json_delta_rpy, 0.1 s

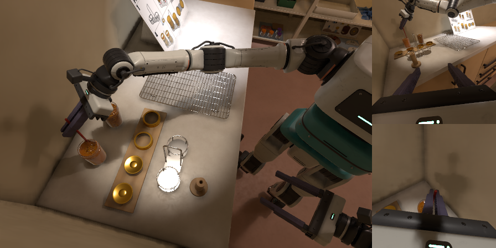R 726 -601 1101, 77 -16 -62, -21 -98 -1, 6. L 386 -72 1016, 10 -93 -36, -99 -11 -1, 92. Base. Camera 671 -191 1621, -36 -32 -88, -71 70 4

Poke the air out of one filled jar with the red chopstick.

{"right": {"position": {"x": 6.3, "y": 0.1, "z": 0.2}, "grip": 0.00}}
